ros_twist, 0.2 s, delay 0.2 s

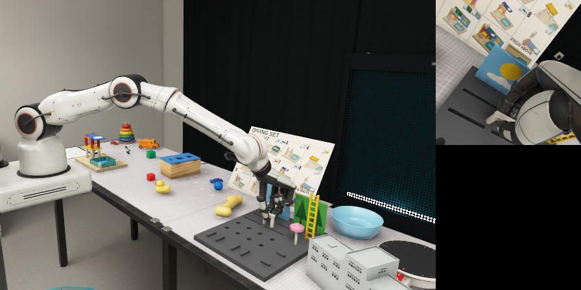R 597 -585 61, 0 0 -100, 100 -5 0, 8, tips 21 51 177, 34 80 178, 9 82 178, -14 58 92, -30 56 83. Base. Camera -312 -1273 587, 67 70 -25, 73 -68 3

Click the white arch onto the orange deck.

twist: {linear: {x: -0.002, y: 0.001, z: 0.061}, angular: {x: 0.00, y: 0.00, z: 0.00}}
gripper: {position: 0.000}
thumb: {thumb_x: 0.000, thumb_y: 0.000, thumb_z: 0.000}
index: {index_x: 0.000, index_y: 0.000, index_z: 0.000}
middle: {middle_x: 0.000, middle_y: 0.000, middle_z: 0.000}
ring: {ring_x: 0.000, ring_y: 0.002, ring_z: -0.013}
little: {little_x: 0.001, little_y: 0.001, little_z: -0.008}
cmd_vel: {linear: {x: 0.000, y: 0.000}, angular: {z: 0.00}}
